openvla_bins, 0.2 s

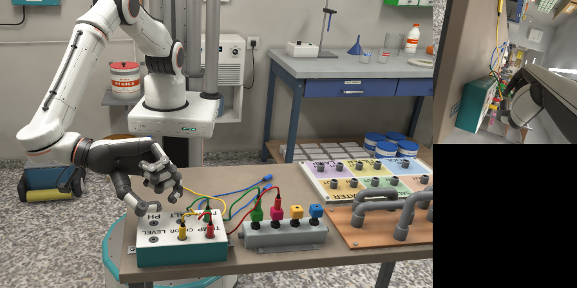R -99 127 765, 65 65 -40, 71 -34 62, 7, tips 24 47 154, 25 87 157, 9 62 105, -14 57 93, -30 55 85. Base. Camera 547, 3 -90 -43

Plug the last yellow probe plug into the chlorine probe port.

129 124 141 149 120 146 12 128 128 128 128 128 128 128 128 128 128 128 128 128 128 128 128 128 128
